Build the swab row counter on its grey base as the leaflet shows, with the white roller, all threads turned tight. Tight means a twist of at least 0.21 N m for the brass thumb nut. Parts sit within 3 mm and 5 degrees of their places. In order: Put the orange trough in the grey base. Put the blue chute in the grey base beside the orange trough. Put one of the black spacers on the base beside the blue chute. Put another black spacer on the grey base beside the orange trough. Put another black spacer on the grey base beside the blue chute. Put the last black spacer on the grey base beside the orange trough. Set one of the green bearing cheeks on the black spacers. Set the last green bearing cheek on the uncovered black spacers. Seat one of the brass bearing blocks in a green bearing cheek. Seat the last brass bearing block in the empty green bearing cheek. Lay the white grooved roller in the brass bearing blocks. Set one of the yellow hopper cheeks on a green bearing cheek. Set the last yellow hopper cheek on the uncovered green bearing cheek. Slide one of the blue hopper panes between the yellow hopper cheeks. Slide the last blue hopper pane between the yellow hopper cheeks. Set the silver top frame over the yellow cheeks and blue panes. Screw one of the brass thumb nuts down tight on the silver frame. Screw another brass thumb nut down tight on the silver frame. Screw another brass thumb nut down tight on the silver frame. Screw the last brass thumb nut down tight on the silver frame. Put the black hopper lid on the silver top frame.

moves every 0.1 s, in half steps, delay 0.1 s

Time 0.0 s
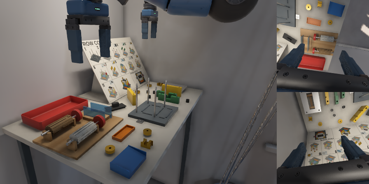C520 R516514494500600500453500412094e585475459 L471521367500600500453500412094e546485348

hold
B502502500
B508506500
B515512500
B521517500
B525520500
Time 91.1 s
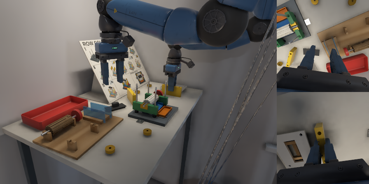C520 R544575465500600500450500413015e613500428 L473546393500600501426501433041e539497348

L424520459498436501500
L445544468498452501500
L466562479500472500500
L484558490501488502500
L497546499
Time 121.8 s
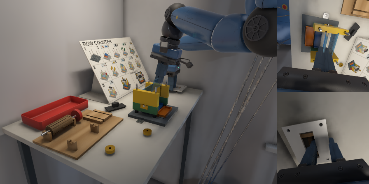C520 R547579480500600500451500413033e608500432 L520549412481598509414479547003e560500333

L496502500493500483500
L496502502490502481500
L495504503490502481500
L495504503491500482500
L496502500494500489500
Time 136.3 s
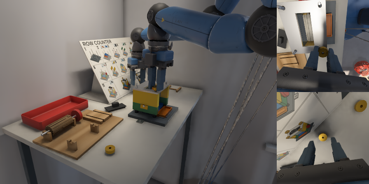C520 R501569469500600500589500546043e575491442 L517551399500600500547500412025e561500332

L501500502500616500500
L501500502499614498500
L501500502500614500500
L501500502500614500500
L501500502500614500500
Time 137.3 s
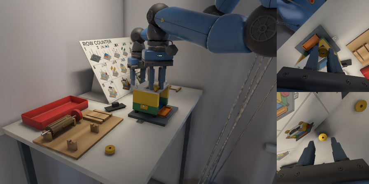C520 R501569469500600500589500546043e575491442 L517551399500600500400500504025e560500333

L503500501500614500500
L503500501500614500500
L503500501500614500500
L502500499500614500500
L502500499500616500500
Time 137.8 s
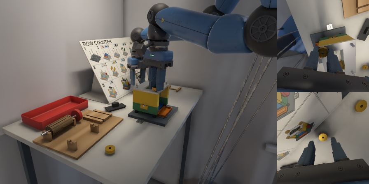C520 R501569469500600500589500546043e575491442 L517551399500600500469500595025e561500333

L500500500500614500500
L500500500500614500500
L500500500500614500500
L500500500500606500510
L500500500500566500500
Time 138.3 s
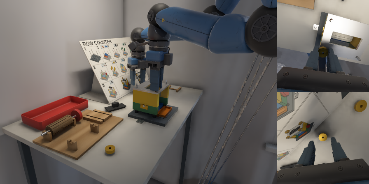C520 R501569469500600500589500546043e575491442 L517551399500600500565500576028e561500333

L501500502500524500500
hold
hold
hold
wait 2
L500500500499454498500
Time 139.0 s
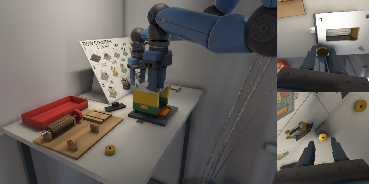C520 R501569469500600500589500546043e575491442 L517551399500600500564500577035e561500333

L500500500499406498500
L498498501500392500500
L500498500500392500500
L500500500500390500500
L500500500500390500500
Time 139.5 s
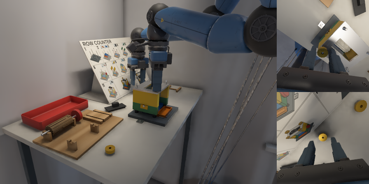C520 R501569469500600500589501546043e575491442 L517551399501600500477500597035e561500333

L500500500500390500500
L500500500498390501500
L500500500498390501500
L500498500500390500500
L502498499500390500500
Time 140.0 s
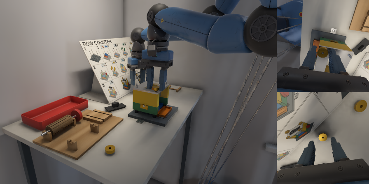C520 R501569469500600500589501546043e575491442 L517551399500600500401500517035e561500333

L502500499500390500500
L500500500500392500500
L500500500500392500500
L500500500500390500500
L500500500500390500500
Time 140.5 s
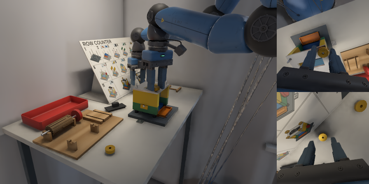C520 R501569469500600500589501546043e575491442 L517551399500600500429500430035e561500333

L500498500500390500500
L500498500500392500500
L500500500500392500500
L502500499500390500500
L502500499500390500500
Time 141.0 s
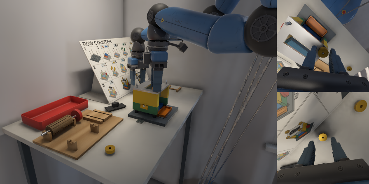C520 R501569469500600500589500546043e575491442 L517551399500600500536500407035e561500333

L500500500500390500500
L500500500500390500500
L500498500500390500500
L500498500500390500500
L500500500500398500482
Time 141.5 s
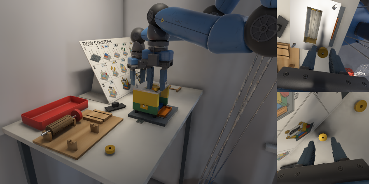C520 R501569469500600500589501546043e575491442 L517551399500600500599500485035e561500333

L500500500500438500500
L500500500500480500500
hold
hold
hold
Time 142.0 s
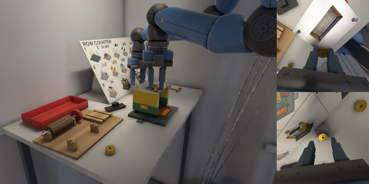C520 R501569469500600500589501546043e575491442 L517551399500600500600500503025e561500333

L500498500500508500500
L500500500500548500500
L500500500500588500500
L500500500500606500500
L500500500500610500500
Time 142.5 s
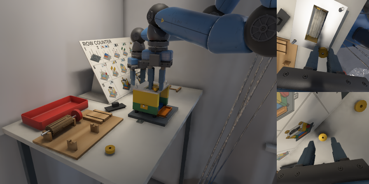C520 R502569469499600500589501546043e575491442 L517551399500600500580500440025e561500333

L500500500500610500500
L500500500502608499500
L500500500502610499500
L500500500500610500500
L500500500500610500500
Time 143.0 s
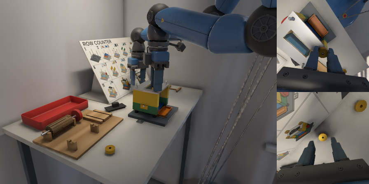C520 R502569469499600500589501546043e575491442 L517552399500600500498500400025e561500333

L500500500500610500500
L500500500500610500500
L501500502500610500500
L501500502502610499500
L501500502502610499500
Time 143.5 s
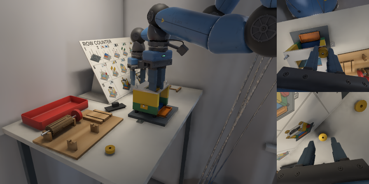C520 R501569469500600500589500546043e575491442 L517552399500600500412500452025e561500333

L501500502500610500500
L501500502500610500500
L501500502502610499500
L501500502502610499500
L501500502500608500500
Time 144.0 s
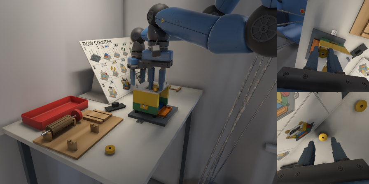C520 R501569469500600500589500546043e575491442 L517552399500600500422500562025e561500333

L501500502500608500500
L501500502500610500500
L501500502500610500500
L503500501500610500500
L503500501500610500500
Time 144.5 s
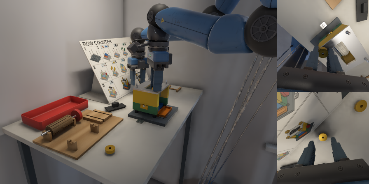C520 R501569469500600500589500546043e575491442 L517552399500600500505500600025e561500333

L503500501499610498500
L503500501499602498510
L503500501500564500500
L503500501500522500500
hold
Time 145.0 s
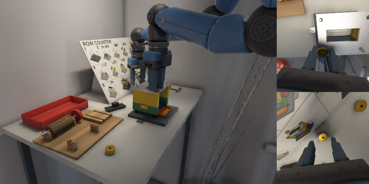C520 R502569469500600500589501546043e575491442 L517552399500600500569500573035e561500333

hold
L499498498
hold
hold
hold
L500500500500454500500
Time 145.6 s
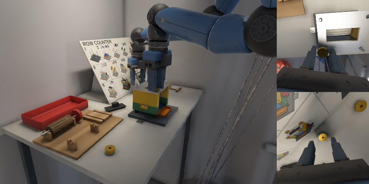C520 R501569469500600500589500546043e575491442 L517552399500600500565500576035e561500333

L500500500500408500500
L500500500500392500500
L500500500500390500500
L500500500500390500500
L500500500500390500500
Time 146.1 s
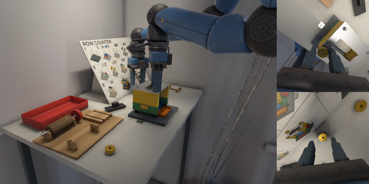C520 R501569469500600500589500546043e575491442 L517552399500600500467500594035e561500333

L500498500500390500500
L502498499500390500500
L502500499500392500500
L500500500500392500500
L500500500499390498500
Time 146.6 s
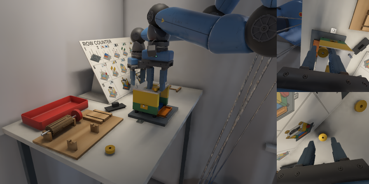C520 R501569469500600500589501546043e575491442 L517552399500600500404500528035e561500333

L500500500499390498500
L500500500500390500500
L500498500500390500500
L500498500500390500500
L500500500498390501500
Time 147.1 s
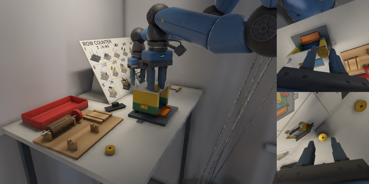C520 R501569469500600500589501546043e575491442 L517552399500600500429500430035e561500333

L502500499500392500500
L500500500500392500500
L500500500500390500500
L500500500500390500500
L500498500500390500500
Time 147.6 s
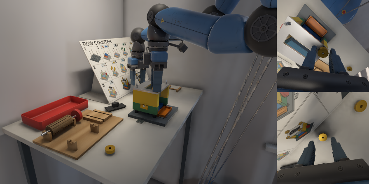C520 R501569469500600500589501546043e575491442 L517552399500600500526500403035e561500333

L500498500500390500500
L500500500500392500500
L502500499500390500500
L502500499500390500500
L500500500500398500482
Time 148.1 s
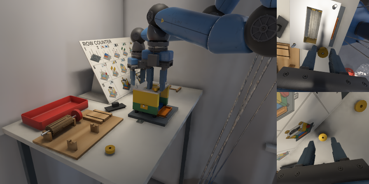C520 R501569469500600500589501546043e575491442 L517552399500600500597500475035e561500333

L500500500500438500500
L500498500500480500500
hold
hold
hold
L500500500500508500500
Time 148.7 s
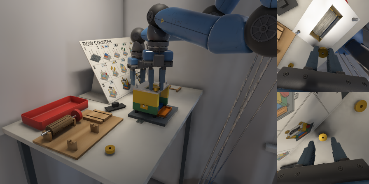C520 R501569469500600500589500546043e575491442 L517552399500600500600500503025e561500333

L500500500500546500500
L500500500500588500500
L500500500500606500500
L500500500500610500500
L500500500500610500500
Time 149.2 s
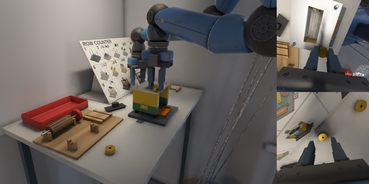C520 R502569469499600500589501546043e575491442 L517552399500600500580500440025e561500333

L500500500500610500500
L500500500500610500500
L500500500502610499500
L501500502502610499500
L501500502500610500500
